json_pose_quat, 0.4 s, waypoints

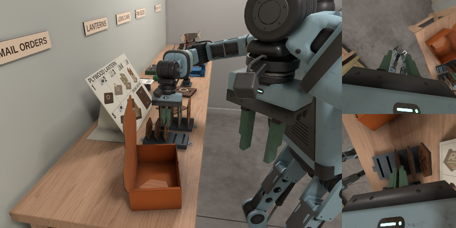R 471 -168 82, 7 20 -98, 95 -31 0, 4. L 379 362 317, 0 1 -100, 50 -87 -1, 36. Base. Camera 563 674 549, -12 -89 -45, -99 14 -1
{"right": {"position": [0.471, -0.168, 0.082], "rotation": [0.062, -0.804, -0.585, -0.090], "gripper": 0.004}, "left": {"position": [0.379, 0.362, 0.317], "rotation": [0.005, -0.966, -0.259, 0.001], "gripper": 0.036}, "base": [0.000, 0.000, 0.000]}

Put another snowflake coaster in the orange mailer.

{"right": {"position": [0.471, -0.168, 0.098], "rotation": [0.064, -0.802, -0.586, -0.091], "gripper": 0.000}}
